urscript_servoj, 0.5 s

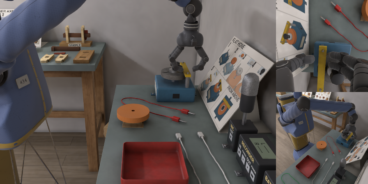R joints 129 -3 -120 75 -70 46 -22, 809 166 140, -1 0 -100, -99 -14 1, 39, tips 0 -32 158, 15 30 160, -15 30 160. Torso joints 466. Base. Camera 773 -1031 538, -14 91 -39, 99 15 0
servoj([2.2585, -0.0579, -2.0999, 1.3133, -1.2157, 0.8025, -0.3857])
rq_move(189)
set_thumb([0.000, -0.032, 0.158])
set_index([0.015, 0.030, 0.160])
set_middle([-0.015, 0.030, 0.160])
set_torso([0.466])
set_base([0.000, 0.000, 0.0000])

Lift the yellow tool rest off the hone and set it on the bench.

servoj([2.2294, -0.0470, -2.0908, 1.3384, -1.1987, 0.7613, -0.3596])
set_index([0.015, 0.029, 0.160])
set_middle([-0.015, 0.029, 0.160])
